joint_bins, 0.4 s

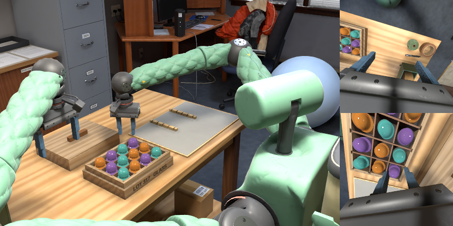R joints 116 40 -110 106 -72 83 -56, 745 -144 135, 0 0 -100, 88 47 -1, 42. L joints 127 57 -97 116 118 -103 60, 611 278 325, 0 0 -100, 0 100 0, 110. Torso joints 491. Base. Camera -214 875 883, 53 -73 -43, -81 -58 -2

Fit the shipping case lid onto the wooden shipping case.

119 103 128 78 131 130 141 98 128 128 128 128 128 128 128 255 127 128 128 128
